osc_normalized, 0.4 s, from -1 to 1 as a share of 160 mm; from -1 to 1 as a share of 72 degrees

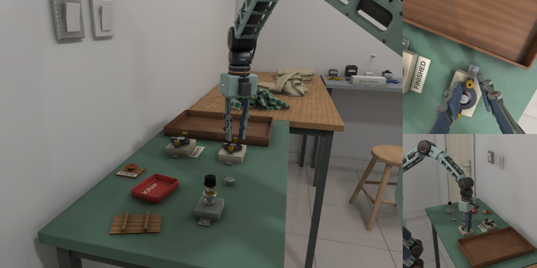R 503 -356 63, 1 0 -100, -69 -72 -1, 34. Camera 208 522 388, 40 -85 -34, -90 -43 1

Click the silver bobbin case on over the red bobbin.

[-0.001, 0.000, 0.140, 0.000, 0.000, 0.000, 0.25]
